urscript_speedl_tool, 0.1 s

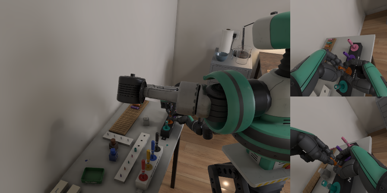R 143 767 988, -95 21 22, 23 -1 97, 7, tips 17 36 124, 25 58 124, 7 58 124, -11 43 56, -22 42 51. L 140 731 987, 1 100 -2, 43 -2 -90, 1, tips 17 -39 124, 24 -57 126, 6 -53 124, -10 -40 61, -21 -39 55. Base. Camera 840, 0 54 84, 100 0 0

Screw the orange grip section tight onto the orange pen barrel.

speedl(in_tool([0.000, 0.000, 0.000, 0.00, 0.00, 0.00]), a=5) # right
rq_move(255) # right
set_thumb([0.000, 0.000, 0.000]) # right
set_index([0.000, 0.000, 0.000]) # right
set_middle([0.000, 0.000, 0.000]) # right
set_ring([0.000, 0.000, 0.000]) # right
set_little([0.000, 0.000, 0.000]) # right
speedl(in_tool([-0.003, 0.003, -0.001, 0.02, -0.01, 1.67]), a=5) # left
rq_move(255) # left
set_thumb([0.000, 0.000, 0.000]) # left
set_index([0.000, 0.000, 0.000]) # left
set_middle([0.000, 0.000, 0.000]) # left
set_ring([0.000, 0.000, 0.000]) # left
set_little([0.000, 0.000, 0.000]) # left
set_base([0.000, 0.000, 0.00])
